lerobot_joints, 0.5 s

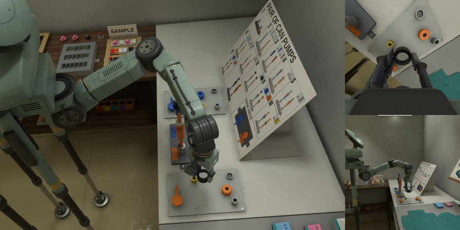R joints -15 109 91 98 -108 -87 -123, 650 -298 122, 1 0 -100, 65 -76 1, 43. Torso joints 621. Base. Camera 505 -793 1053, 8 64 -77, 98 -20 -7
{"j1.pos": -15.2, "j2.pos": 109.0, "j3.pos": 90.7, "j4.pos": 97.7, "j5.pos": -108.4, "j6.pos": -86.5, "j7.pos": -122.8, "grip.pos": 36, "t1.pos": 620.6, "forward.pos": 0.0, "left.pos": 0.0, "turn_left.pos": 0.0}

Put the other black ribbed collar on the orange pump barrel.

{"j1.pos": -25.3, "j2.pos": 112.1, "j3.pos": 76.3, "j4.pos": 100.5, "j5.pos": -114.4, "j6.pos": -98.5, "j7.pos": -120.6, "grip.pos": 31, "t1.pos": 620.6, "forward.pos": 0.0, "left.pos": 0.0, "turn_left.pos": 0.0}
